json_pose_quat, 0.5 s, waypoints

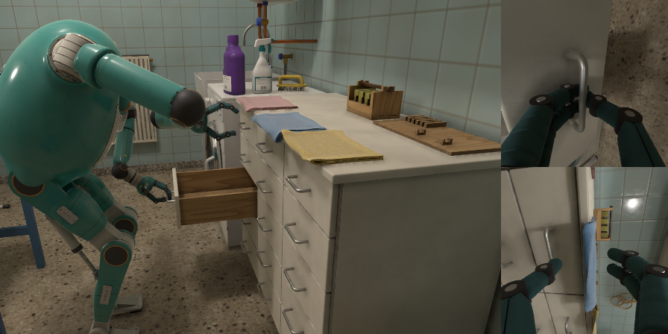R 506 -111 859, 99 -1 -11, 11 0 99, 59, tips 0 -39 146, 12 38 147, -12 38 147. L 261 208 461, 78 1 -62, -62 0 -78, 0, tips 0 3 143, 12 -3 145, -12 -2 145. Base. Camera 310 -1321 1133, 19 92 -34, 98 -21 -1
{"right": {"position": [0.506, -0.111, 0.859], "rotation": [0.475, 0.530, 0.525, 0.466], "gripper": 0.059, "thumb": [0.000, -0.039, 0.146], "index": [0.012, 0.038, 0.147], "middle": [-0.012, 0.038, 0.147]}, "left": {"position": [0.261, 0.208, 0.461], "rotation": [0.311, -0.637, 0.636, -0.305], "gripper": 0.000, "thumb": [0.000, 0.003, 0.143], "index": [0.012, -0.003, 0.145], "middle": [-0.012, -0.002, 0.145]}, "base": [0.000, 0.000, 0.000]}

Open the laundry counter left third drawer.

{"right": {"position": [0.505, -0.111, 0.859], "gripper": 0.060, "thumb": [0.000, -0.038, 0.146], "middle": [-0.012, 0.037, 0.147]}, "left": {"position": [0.243, 0.208, 0.462], "thumb": [0.000, -0.014, 0.133], "index": [0.012, 0.014, 0.135], "middle": [-0.012, 0.013, 0.136]}}
